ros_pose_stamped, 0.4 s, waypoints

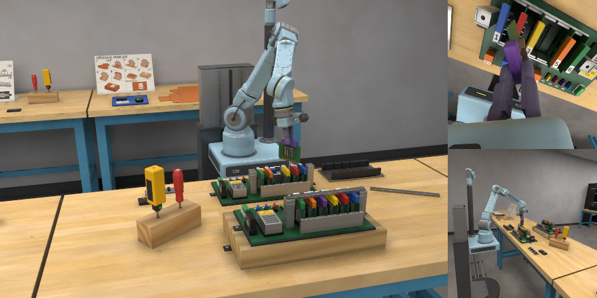R 514 58 190, 17 12 -98, 58 -82 0, 11. Base. Camera 1901 -507 686, -92 22 -33, 24 97 -2
pose: {position: {x: 0.5144, y: 0.0583, z: 0.1902}, orientation: {x: -0.948, y: -0.300, z: -0.099, w: 0.031}}
gripper: {position: 0.0107}
base: {forward: 0.0000, left: 0.0000, turn_left: 0.000}

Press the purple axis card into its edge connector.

pose: {position: {x: 0.5235, y: 0.0126, z: 0.1719}, orientation: {x: -0.992, y: -0.069, z: -0.103, w: 0.003}}
gripper: {position: 0.0000}
